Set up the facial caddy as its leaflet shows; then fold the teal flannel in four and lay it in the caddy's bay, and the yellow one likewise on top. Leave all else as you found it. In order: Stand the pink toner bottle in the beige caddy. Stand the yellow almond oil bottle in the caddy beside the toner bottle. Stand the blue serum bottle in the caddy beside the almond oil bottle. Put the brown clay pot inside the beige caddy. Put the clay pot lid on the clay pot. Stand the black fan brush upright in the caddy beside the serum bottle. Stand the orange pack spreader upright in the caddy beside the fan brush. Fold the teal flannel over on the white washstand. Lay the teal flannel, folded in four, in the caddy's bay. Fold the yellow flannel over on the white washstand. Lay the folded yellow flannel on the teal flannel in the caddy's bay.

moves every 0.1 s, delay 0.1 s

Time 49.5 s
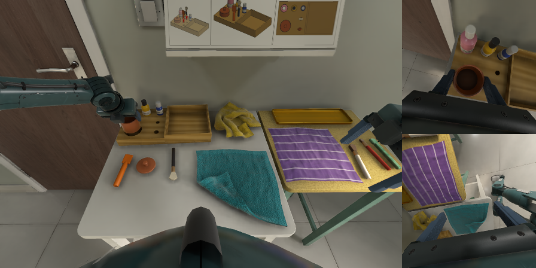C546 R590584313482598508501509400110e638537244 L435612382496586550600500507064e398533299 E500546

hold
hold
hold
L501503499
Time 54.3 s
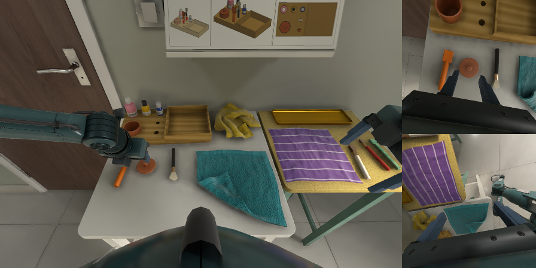C546 R590585313482598508501509400110e638537244 L454615339503593538600500493046e391530291 E500546

L500510504499500500481
L501517507
L502521509
L502522509
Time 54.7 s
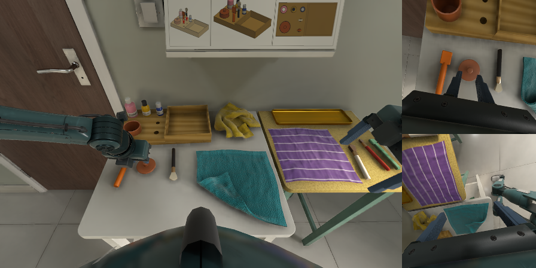C546 R590585313482598508501509400110e638537244 L454620341503593537600500493028e392533293 E500546

L501520508e507508507
L501516506
L501511504
L501506502
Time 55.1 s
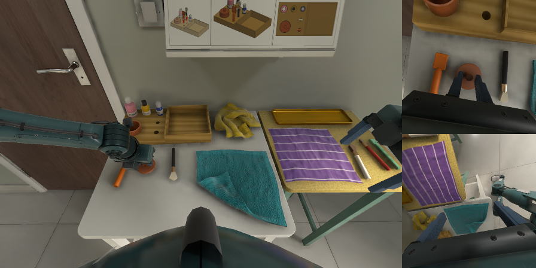C546 R590585313482598508501509400110e638537244 L454628345502593537600500493027e395537296 E500546

L500501501
hold
L500500500501500500483
L500500500
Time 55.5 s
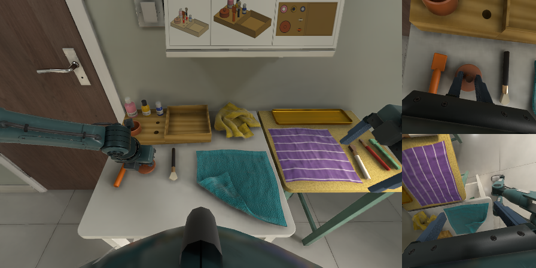C546 R590585313482598508501509400110e638537244 L455629345503593537600500493027e396538297 E500546

hold
hold
hold
L500500500500500500494
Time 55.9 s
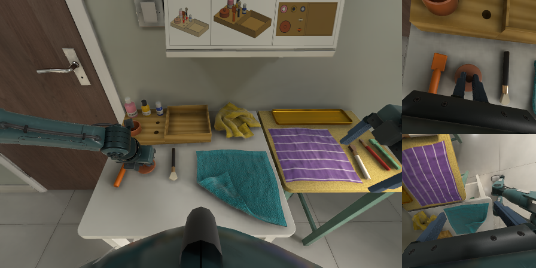C546 R590585313482598508501509400110e638537244 L455629345503593538600500493016e396538297 E500546

hold
hold
L500494500
L499487501
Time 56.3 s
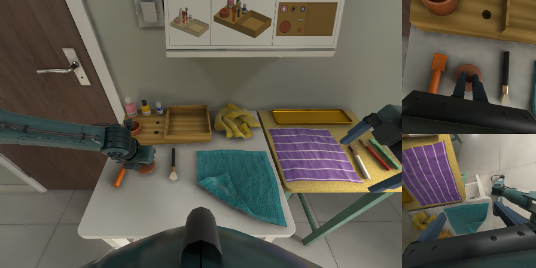C546 R590585313482598508501509400110e638537244 L455629345503593538600500493016e396538297 E500546

L497478506
L494470512500499500500
L488468523500497500500e499481497
L482471535500495500500e501484499
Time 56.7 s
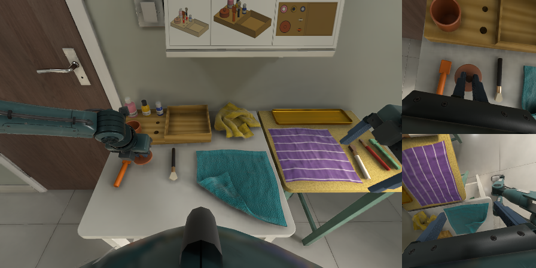C546 R590585313482598508501509400110e638537244 L452618349502593538600500494016e394533295 E500546

L479479543500495500500e505491503
L476488546500496500500e507498506
L476491547501496500500e509502508
L477491545501495500500e512503510
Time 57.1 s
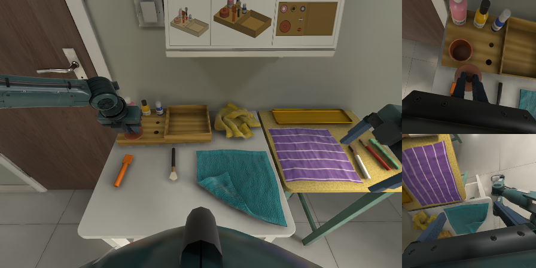C546 R590585313482598508501509400110e638537244 L442610368500593537600500501016e396529296 E500546

L482496535
L488502523501498500500
L494507512
L498509504500499500500
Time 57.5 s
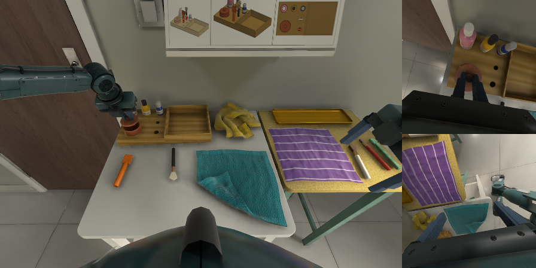C546 R590585313482598508501509400110e638537244 L435609381498593538600499506016e400531300 E500546

L499506500
hold
L500500500
hold
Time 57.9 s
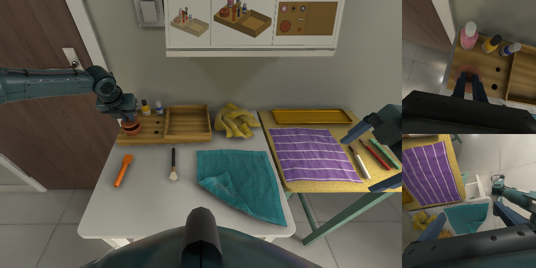C546 R590585313482598508501509400110e638537244 L435611382498593538600500506016e401532301 E500546

hold
hold
hold
L501503499500500501500
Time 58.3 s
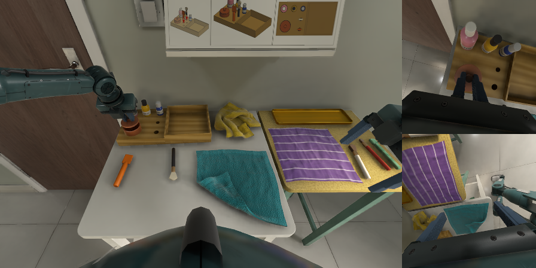C546 R590585313482598508501509400110e638537244 L435611382498593538600500506016e401533301 E500546

L501506498
L500508498
L500508500
L499506501
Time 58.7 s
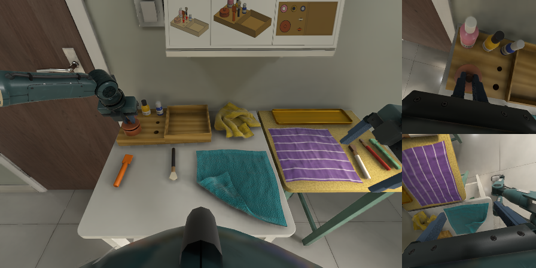C546 R590585313482598508501509400110e638537244 L435614381497593538600500506016e401533301 E500546

L500504501
L500503501
L500503500
hold
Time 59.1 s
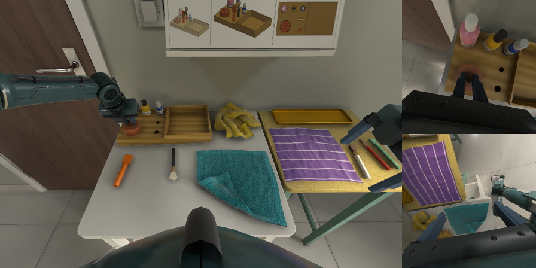C546 R590585313482598508501509400110e638537244 L435616382497593538600500506016e402535301 E500546

hold
hold
hold
L500500500500500500510
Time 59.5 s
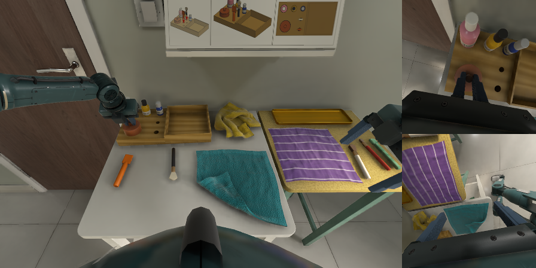C546 R590585313482598508501509400110e638537244 L435616381497593538600500506016e402535301 E500546

L500500500500500500508
hold
hold
L500498499
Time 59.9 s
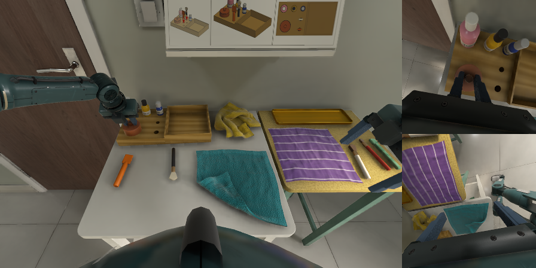C546 R590585313482598508501509400110e638537244 L435616381497593538600500506024e402535301 E500546

L500492497
L501483493
L501472490e491482492
L502468487500502501520e491479491
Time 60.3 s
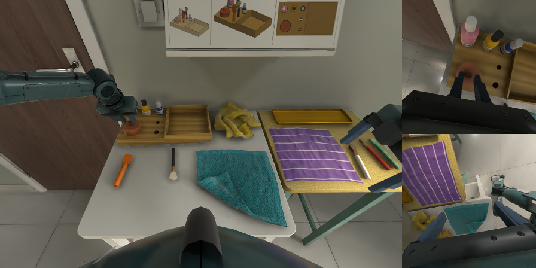C546 R590585313482598508501509400110e638537244 L436610379497593538600500506024e400533300 E500546

L504470485500506503500
L506479486500510505500
L507491490500514506500
L508500492500516507500
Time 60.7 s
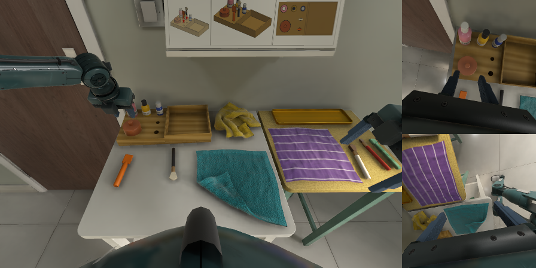C546 R590585313482598508501509400110e638537244 L438599373497592539600506495044e396525296 E500546

L508503493500517508500
L509503492500517508500
L509503492501516507500e502496501
L508503492501516507500e502496501
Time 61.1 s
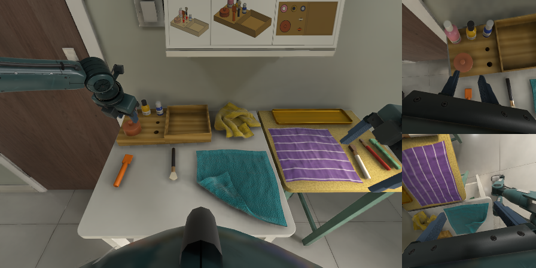C546 R590585313482598508501509400110e638537244 L441600370496592540594518470044e396524296 E500546

L508503493501517508500e502496501
L509504493500517508500
L509503493500517507500
L509503492501517507500
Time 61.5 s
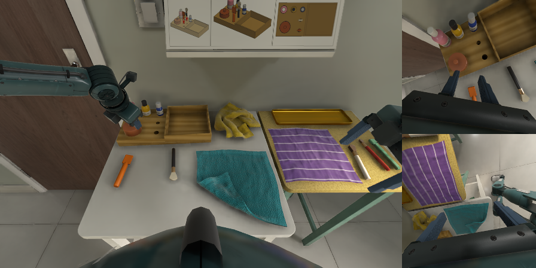C546 R590585313482598508501509400110e638537244 L445602367495591542580528447044e397523296 E500546

L508503492501516507500
L509503492500516508500e500505501
L509503492500516508500e500506501
L508503492501516508500
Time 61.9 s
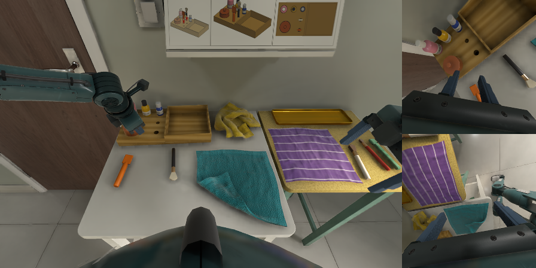C546 R590585313482598508501509400110e638537244 L449603363495590543560537429044e397523297 E500546

L508502493501516508500
L508502493500516508500
L509503492500516508500
L509503492501516509500
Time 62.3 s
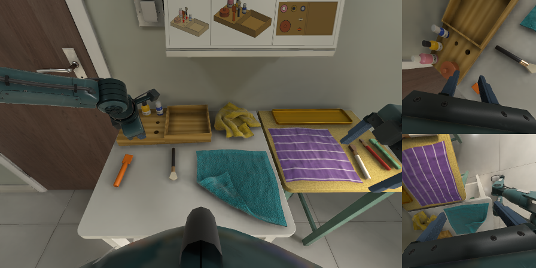C546 R590585313482598508501509400110e638537244 L453604360495589545536544418044e399523297 E500546

L508503492501516509500e503502503
L508503493500516508500e501506502
L508503492500516508500
L509503492501516509500
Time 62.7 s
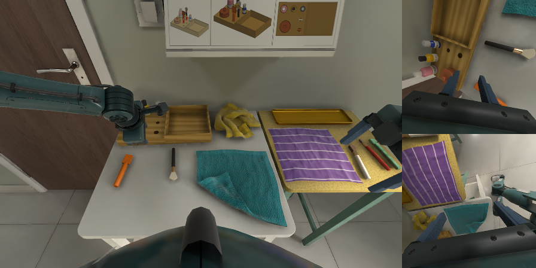C546 R590585313482598508501509400110e638537244 L457605357495588547508547412044e400524298 E500546

L509503493501516509500
L509503493500516509500
L508503492500516509500
L508503492500516509500e502506503
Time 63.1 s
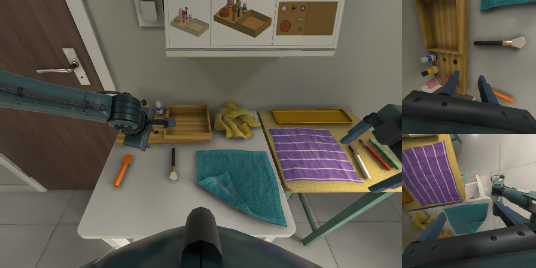C546 R590585313482598508501509400110e638537244 L461607353495587549480547414044e403523300 E500546

L509503492500515509500
L508503492501515509500
L509502493501516509500
L509502493500516509500
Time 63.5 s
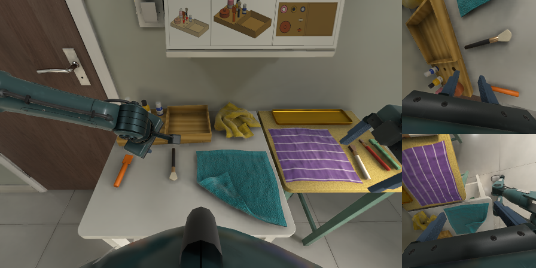C546 R590585313482598508501509400110e638537244 L464608350494586551453543423044e405524302 E500546

L508503492500515509500e506504504
L508503492500515509500e503508503
L508503492500515510500
L509503492500515510500
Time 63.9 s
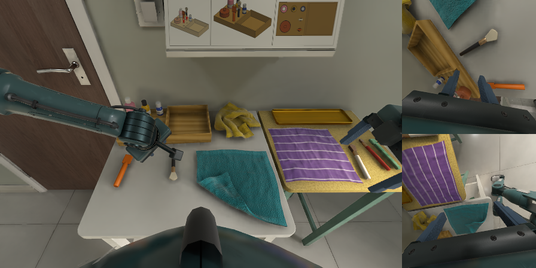C546 R590585313482598508501509400110e638537244 L468609346494585552431534437044e408525304 E500546

L509503493501515510500
L508503493501516509500
L508503492500516509500e508503504
L508503492500515510500e505506504
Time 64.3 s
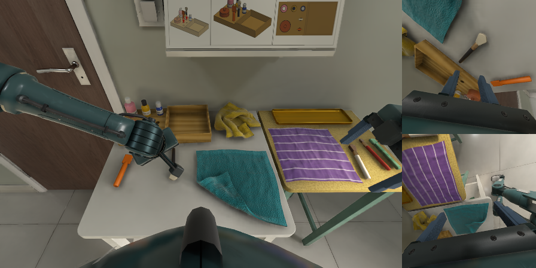C546 R590585313482598508501509400110e638537244 L472610343494584555413523456044e412523306 E500546

L508503492500515510500
L509503493500515510500
L509503494501515510500
L507508497500513508500e509504504
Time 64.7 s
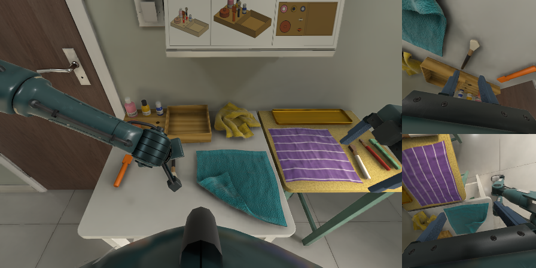C546 R590585313482598508501509400110e638537244 L476612340494583556403508478044e417524308 E500546

L504514503500509506500e504514504
L502516508500505503500e501518503
L501513508500502501500e501512502
L500508505e501506501
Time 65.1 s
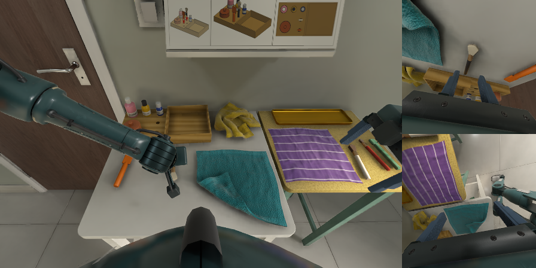C546 R590585313482598508501509400110e638537244 L478618341494582557401500489044e420529310 E500546

Le499503500
hold
hold
hold
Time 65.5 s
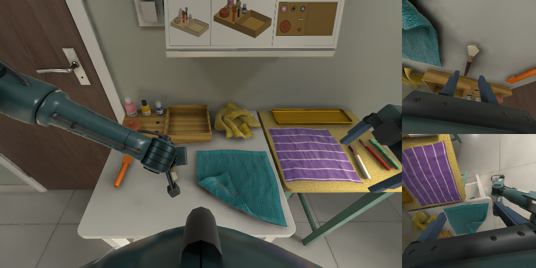C546 R590585313482598508501509400110e638537244 L478619342494582557401500490044e420531310 E500546

hold
hold
hold
L500504503
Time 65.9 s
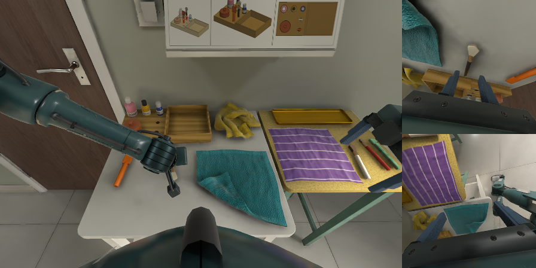C546 R590585313482598508501509400110e638537244 L478619342494582557401500490044e419531310 E500546

L500509506500500500481
L501514510e500515501
L501518513e499522501
L500520513e500521500
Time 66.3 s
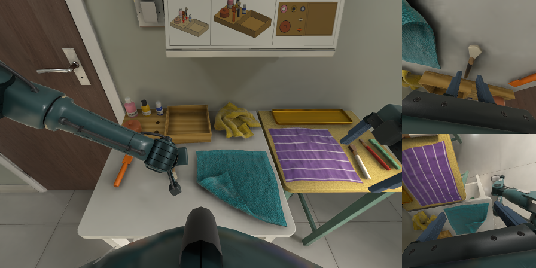C546 R590585313482598508501509400110e638537244 L478624346494582557401500490028e420534310 E500546

L500518513
L500514510
L499510506
L500504503
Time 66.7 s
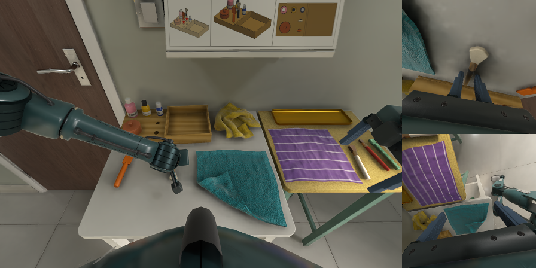C546 R590585313482598508501509400110e638537244 L478631351494582557401500489025e421542311 E500546

L500501501
L500501501500500500483
hold
hold
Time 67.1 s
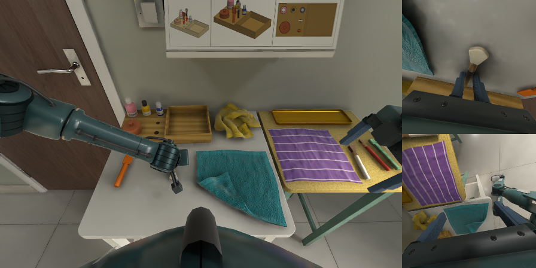C546 R590585313482598508501509400110e638537244 L477632351494582557401500489015e421542311 E500546

hold
hold
hold
hold
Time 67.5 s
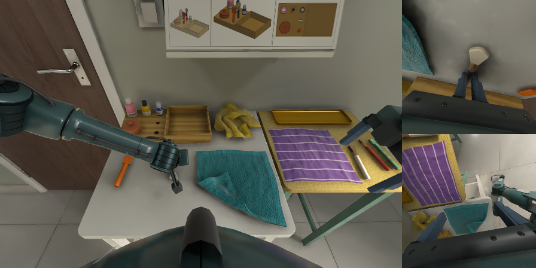C546 R590585313482598508501509400110e638537244 L477632351494582557401500489012e421542311 E500546

hold
L501495501
L501488501
L500476500
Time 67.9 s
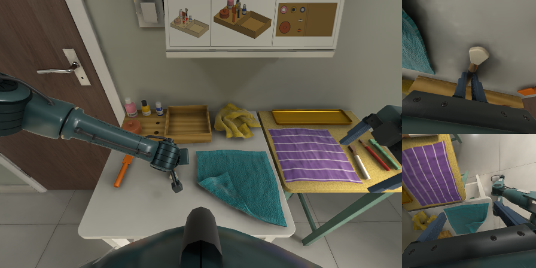C546 R590585313482598508501509400110e638537243 L478630351494582557401500490012e421542311 E500546

L499467500500499499500
L499467503501496497500
L498472505502492494500
L497483506502489492500
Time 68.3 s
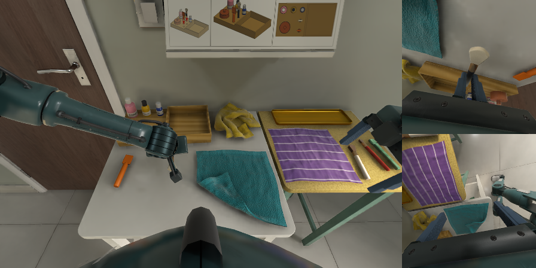C546 R590585313482598508501509400110e638537244 L477617352494582557401503485012e417534310 E500546

L496492508503487490500
L496497509503486489500
L496498509503486489500
L496498508503486489500
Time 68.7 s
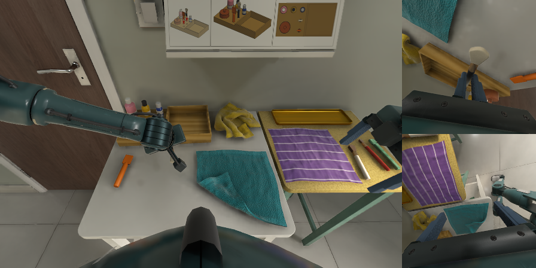C546 R590585313482598508501509400110e638537244 L476613355495580560408520467012e413535308 E500546

L496498508503486489500e496505498
L497498509503486489500
L496498508503486489500
L496498508503486489500
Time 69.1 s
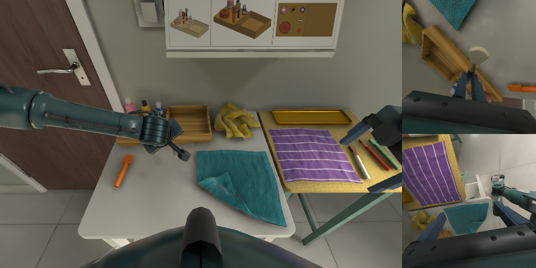C546 R590585313482598508501509400110e638537244 L474613359496578562422536449012e411538307 E500546

L496498508503486489500
L496498508502486489500
L496497509503487488500
L496498508503487488500
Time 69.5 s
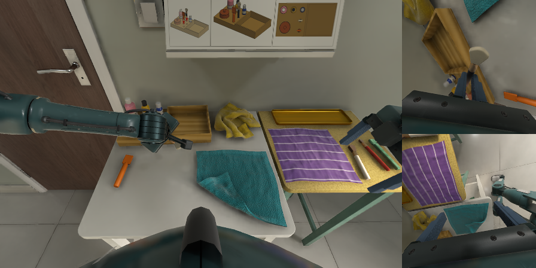C546 R590585313482598508501509400110e638537244 L472611363495576565442551436012e408542305 E500546

L496498508503487488500
L496498508503486488500
L496497508502486488500
L496498508502487488500
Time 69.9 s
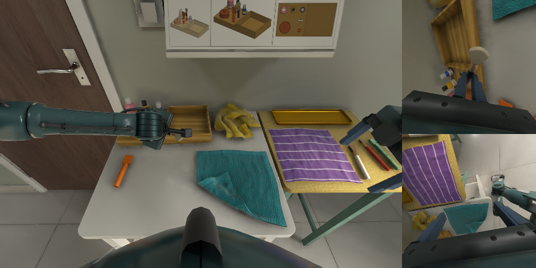C546 R590585313482598508501509400110e638537244 L470611366496574567467563429012e406546304 E500546

L496498508503488488500
L496498508503488488500
L496497509503487488500e497503498
L496498509503487487500
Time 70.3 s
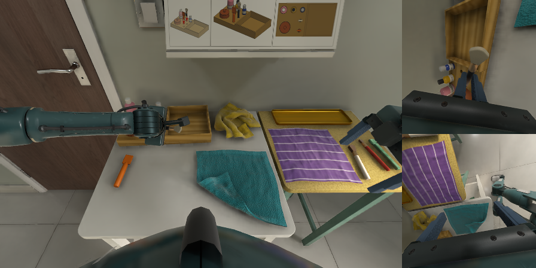C546 R590585313482598508501509400110e638537244 L468609370496572570494569428012e405549302 E500546

L496497508503488487500
L496497508503488488500
L496498508502487488500
L496498508502487487500
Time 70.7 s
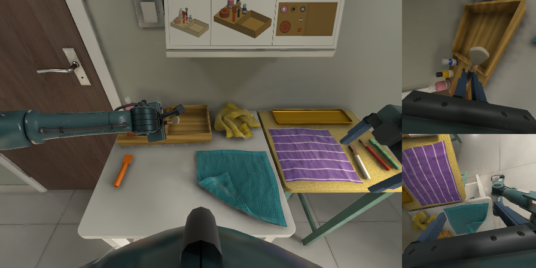C546 R590585313482598508501509400110e638537244 L467608374496569572521571433012e404551301 E500546

L496498508503488487500
L496498508503488487500
L496498508503488487500
L496497508503488487500
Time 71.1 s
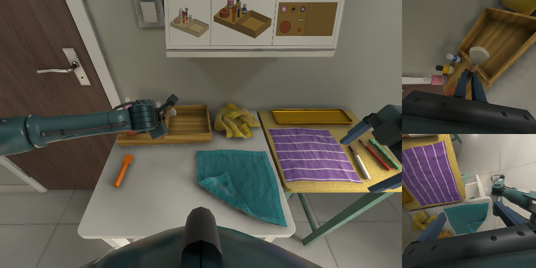C546 R590585313482598508501509400110e638537244 L465607377496567574548566443012e403555300 E500546

L496498508502488487500
L496497509503488486500
L496498508503489486500
L496498508503489486500e499504498
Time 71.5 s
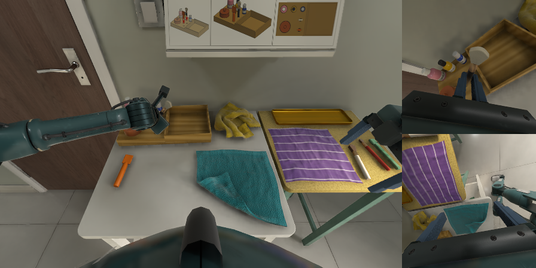C546 R590585313482598508501509400110e638537244 L463606381496564576570556456012e403559298 E500546

L496498508503489486500
L496497508502489487500
L496497508502489486500
L497497508503489486500
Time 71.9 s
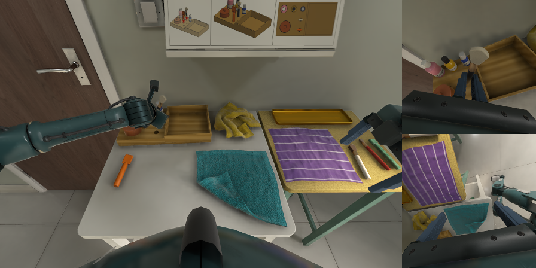C546 R590585313482598508501509400110e638537244 L461605384496562578587541472012e403561297 E500546

L496498508503489486500
L496498508503489486500
L496497508503489486500
L496498508503489486500
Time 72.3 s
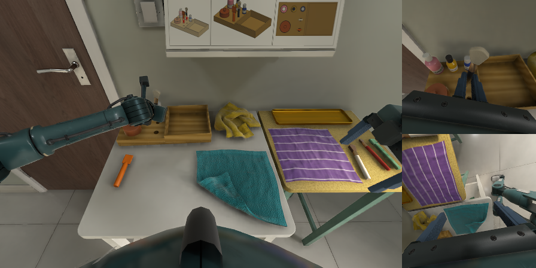C546 R590585313482598508501509400110e638537244 L459604388496559580597521489012e403565296 E500546

L497499508503490487500
L497504507502492489500
L497510505501493492500
L499511502501496495500
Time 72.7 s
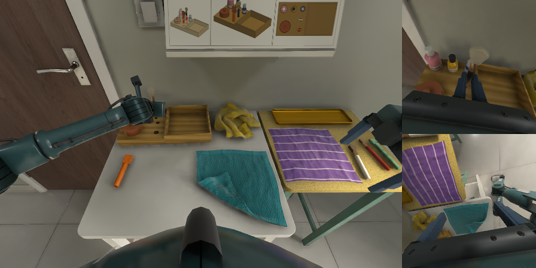C546 R590585313482598508501509400110e638537244 L458605391495557582600503504012e405569295 E500546

L500510500e501503499
L500506500e500499501
hold
hold
